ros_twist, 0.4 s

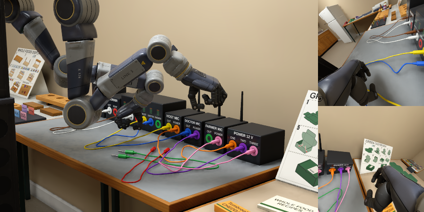R 360 -473 210, 24 4 -97, 71 -69 15, 12, tips 17 28 106, 17 66 107, 6 43 74, -10 40 66, -21 39 60. L 407 -15 49, 18 13 -98, 57 -82 0, 12, tips 17 -28 106, 17 -66 108, 7 -44 74, -10 -41 65, -21 -39 59. Base. Camera -641 -1453 504, 62 76 -20, 77 -64 0

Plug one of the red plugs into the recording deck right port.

right_twist: {linear: {x: 0.000, y: -0.001, z: -0.001}, angular: {x: 0.00, y: 0.00, z: 0.00}}
right_gripper: {position: 0.012}
right_thumb: {thumb_x: 0.000, thumb_y: 0.000, thumb_z: 0.000}
right_index: {index_x: 0.000, index_y: 0.000, index_z: 0.000}
right_middle: {middle_x: 0.000, middle_y: 0.000, middle_z: 0.000}
right_ring: {ring_x: 0.000, ring_y: 0.000, ring_z: 0.000}
right_little: {little_x: 0.000, little_y: 0.000, little_z: 0.000}
left_twist: {linear: {x: 0.000, y: -0.001, z: 0.000}, angular: {x: 0.00, y: 0.00, z: 0.00}}
left_gripper: {position: 0.012}
left_thumb: {thumb_x: 0.000, thumb_y: 0.000, thumb_z: 0.000}
left_index: {index_x: 0.000, index_y: 0.000, index_z: 0.000}
left_middle: {middle_x: 0.000, middle_y: 0.000, middle_z: 0.000}
left_ring: {ring_x: 0.000, ring_y: 0.000, ring_z: 0.000}
left_little: {little_x: 0.000, little_y: 0.000, little_z: 0.000}
cmd_vel: {linear: {x: -0.033, y: -0.235}, angular: {z: 0.001}}
